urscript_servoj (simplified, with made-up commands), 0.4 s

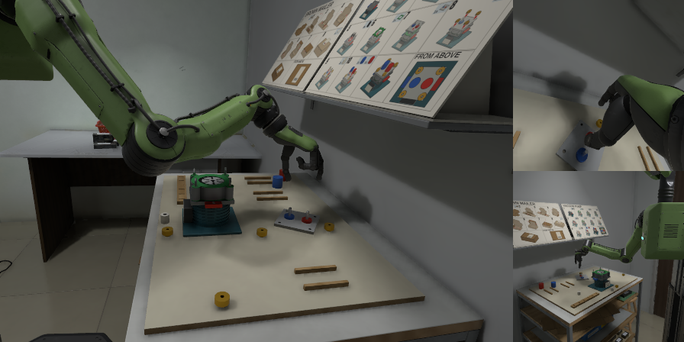R joints 13 39 96 -83 60, 527 -485 948, 13 -12 -98, 50 -85 17, 42, tips 15 8 124, 15 86 126, 6 43 75, -10 40 66. Torso joints 765. Base. Camera -155 -862 1193, 75 59 -30, 63 -77 7
servoj([0.2331, 0.6725, 1.6772, -1.4413, 1.0528])
rq_move(144)
set_thumb([0.015, 0.008, 0.124])
set_index([0.015, 0.086, 0.126])
set_middle([0.006, 0.043, 0.075])
set_ring([-0.010, 0.040, 0.066])
set_torso([0.765])
set_base([0.000, 0.000, 0.0000])

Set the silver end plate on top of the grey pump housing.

servoj([0.2764, 0.6311, 1.4930, -1.5165, 1.1517])
set_ring([-0.010, 0.040, 0.067])
set_base([0.000, 0.000, 0.0001])
